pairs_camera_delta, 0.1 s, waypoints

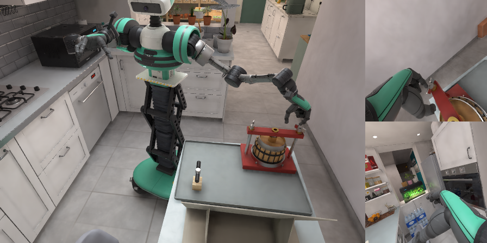R -351 -271 893, 34 84 -42, -81 4 -58, 96, tips 15 -12 123, 21 106 124, 4 106 125, -13 107 122, -28 104 102. L 499 3 976, -1 81 59, -97 -14 18, 29, tips 15 -12 124, 16 -69 125, 6 -44 74, -10 -40 66, -21 -39 60. Base. Camera 826, 0 -81 -59

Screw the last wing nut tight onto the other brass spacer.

R: position x=+3 y=-1 z=+0 rotation rx=+0.0 ry=-0.1 rz=+0.1 thumb thumb_x=+0 thumb_y=+0 thumb_z=+0 index index_x=+0 index_y=+0 index_z=+0 ring ring_x=+0 ring_y=+0 ring_z=+0 | L: position x=+21 y=+10 z=+1 rotation rx=-0.1 ry=-2.4 rz=-1.9 grip=-6 thumb thumb_x=+1 thumb_y=-7 thumb_z=-1 index index_x=+0 index_y=+4 index_z=-1 middle middle_x=+0 middle_y=+0 middle_z=-2 ring ring_x=+0 ring_y=+0 ring_z=-2 little little_x=+0 little_y=+0 little_z=-2
